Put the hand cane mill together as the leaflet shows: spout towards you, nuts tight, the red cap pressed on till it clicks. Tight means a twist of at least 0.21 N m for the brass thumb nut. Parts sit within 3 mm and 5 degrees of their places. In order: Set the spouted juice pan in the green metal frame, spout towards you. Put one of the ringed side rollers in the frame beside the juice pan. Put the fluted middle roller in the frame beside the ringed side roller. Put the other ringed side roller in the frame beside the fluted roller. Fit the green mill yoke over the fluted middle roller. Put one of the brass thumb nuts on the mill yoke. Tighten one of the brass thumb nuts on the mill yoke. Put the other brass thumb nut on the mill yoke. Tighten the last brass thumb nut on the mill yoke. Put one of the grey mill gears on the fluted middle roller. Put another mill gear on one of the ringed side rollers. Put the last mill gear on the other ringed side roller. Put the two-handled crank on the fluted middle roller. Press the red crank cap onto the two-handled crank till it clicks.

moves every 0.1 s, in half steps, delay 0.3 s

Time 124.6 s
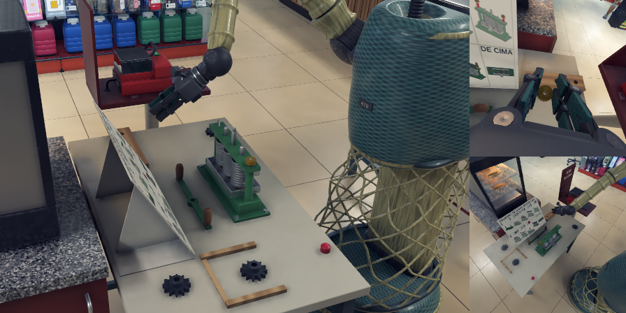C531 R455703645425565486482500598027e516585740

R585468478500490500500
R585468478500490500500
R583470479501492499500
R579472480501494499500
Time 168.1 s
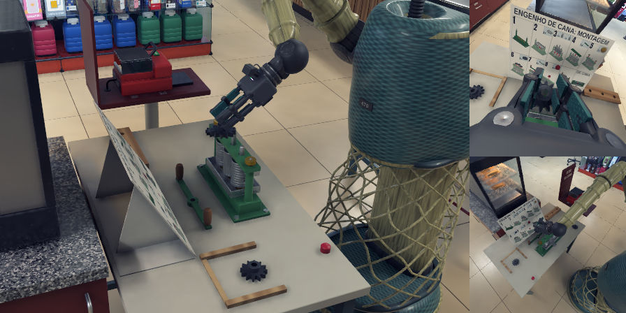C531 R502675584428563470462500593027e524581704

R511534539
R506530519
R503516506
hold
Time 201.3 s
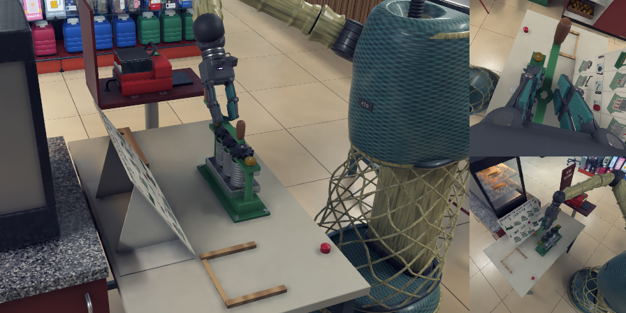C531 R504679597522582447408500462033e491626746

R511526509
R504514504
hold
R501498499501500501500
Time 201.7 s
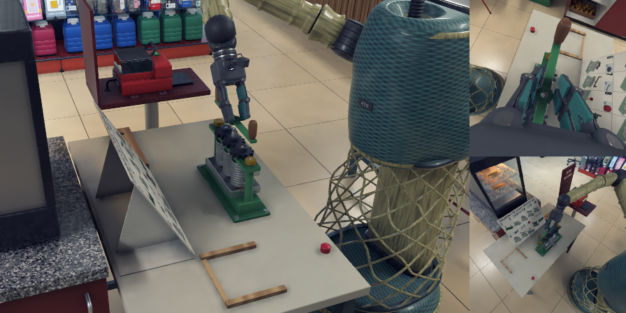C531 R510683601523581447408500461033e492625751

hold
hold
R499500499
R497504497
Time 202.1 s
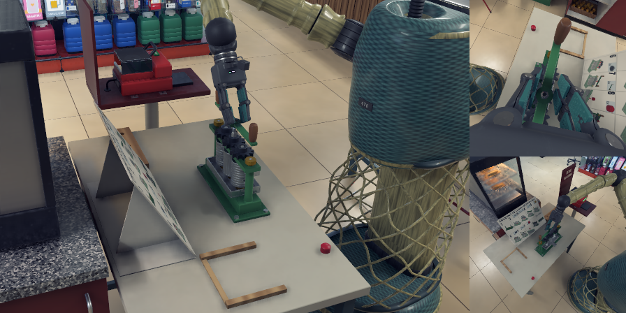C531 R511685602522582447408500461033e491626751

R499508496
R501508499
R501506501
R501506501
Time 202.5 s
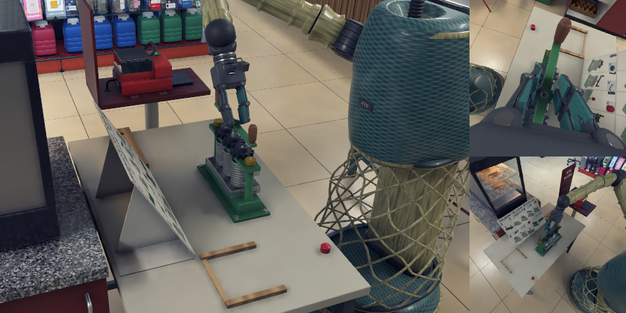C531 R510686601522582447408500461033e491626750

R500508500
R500508500
R500506500
R500506500
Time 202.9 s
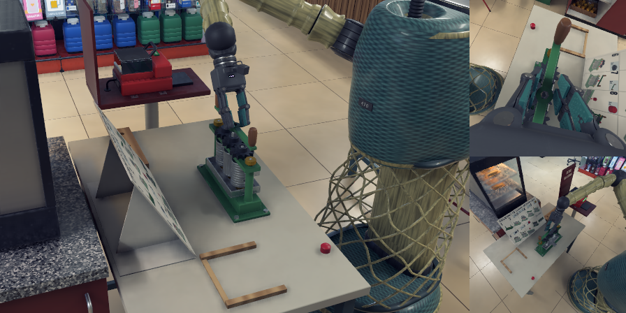C531 R510688601522582447408500461033e491627750

R500508500
R501508501
R501508501
R500508500
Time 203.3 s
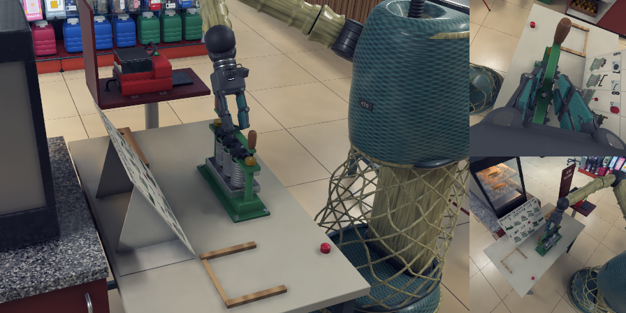C531 R510690601522582447408500461033e491628750

R500508500
R501508499
R501508499
R500508500
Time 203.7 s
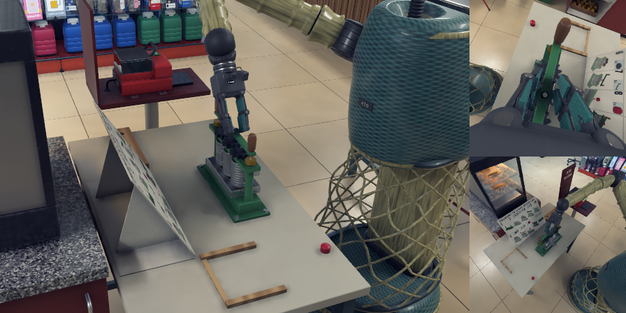C531 R510692601522582447408500461033e490628750

hold
R500498500
hold
hold
hold
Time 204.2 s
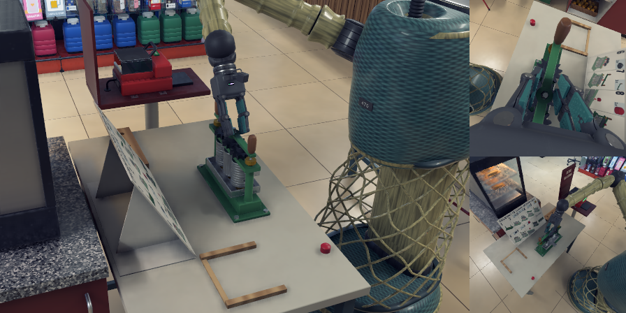C531 R510693601522582447408500461033e490629750

hold
hold
R500500500500500500517
hold
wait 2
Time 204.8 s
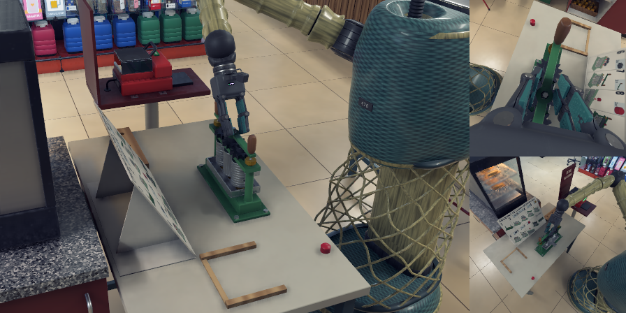C531 R510693601522582447408500461033e490629750

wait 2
R501496499
R501490499
R501480499
R501472499
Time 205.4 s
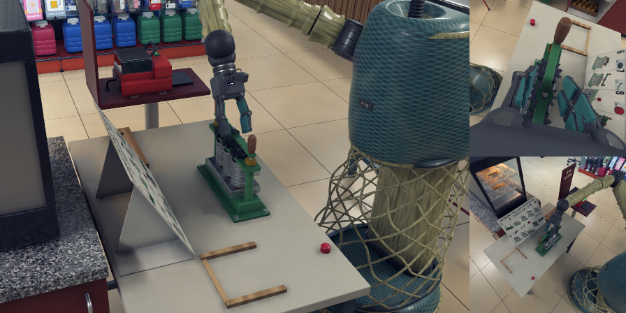C531 R510693601522582447408500461050e490629750

R506466495500502500500
R515462487499504501500
R531454469497510500500
R545450454496516498503
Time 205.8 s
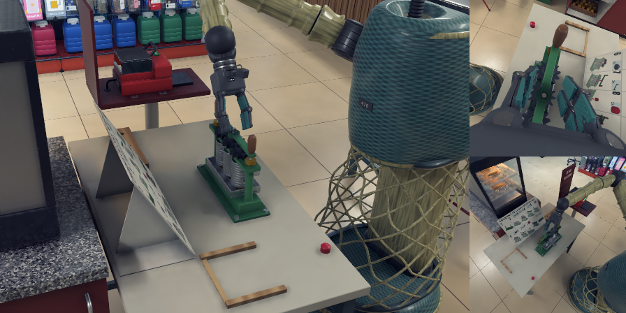C531 R510689601522582447408500461050e491628750

R552448448496518498500
R554450446494520500506
R555452445494522500500
R558458442493524498504
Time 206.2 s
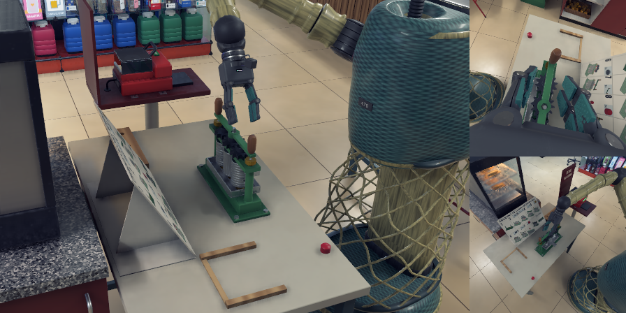C531 R516680595519581444405500468052e493620745

R558474442492524500500
R557494444493524501504e562414434
R555516445494522500500e571414423
R555536445494522500504e581416411
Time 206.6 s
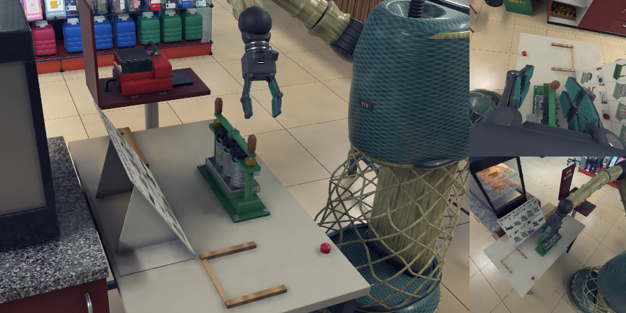C531 R528670583510578439401500484062e501604734

R551554449493520501500e587424406
R546564456494518503503e583440401
R543570458496518501500e556474401
R542576457494518500500e524510404
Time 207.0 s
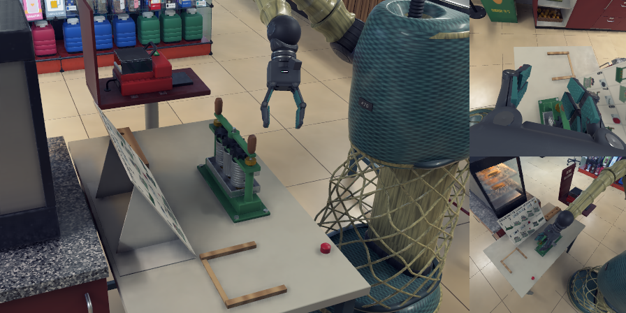C531 R540672570499576435400500501070e516586717

R542578457494518500500e494540409
R542576457494518503500
R545576457494518503500
R546582456494518503500
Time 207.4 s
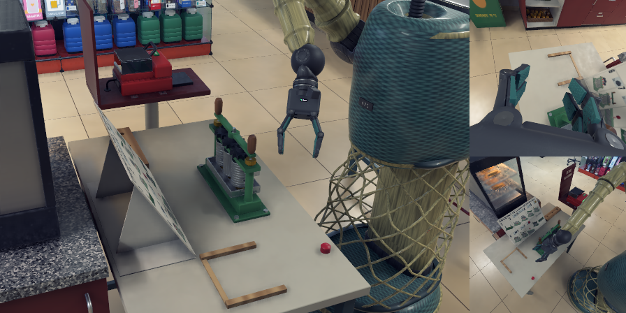C531 R550687561490573433401500515073e528580696

R545582454494518503500
R543580456496516501500
R542576460496512501500
R540572464496506501500
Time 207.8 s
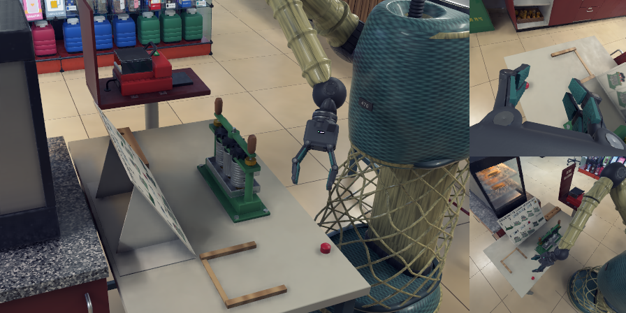C531 R559704551480571433404500528073e525593675

R528554472
R517532482500502500500
R507512493
hold
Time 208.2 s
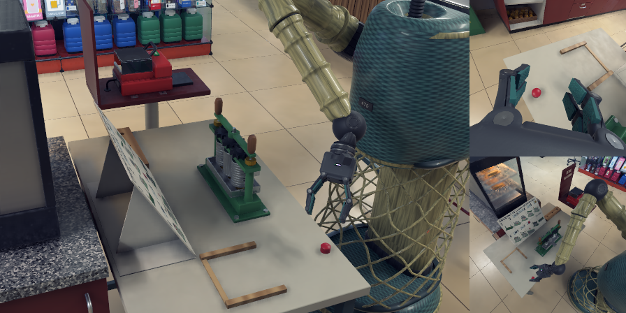C531 R568721542473569433407500537073e526608656

hold
hold
R497518497500500500483e499512493
R493538493500500500475e497526484
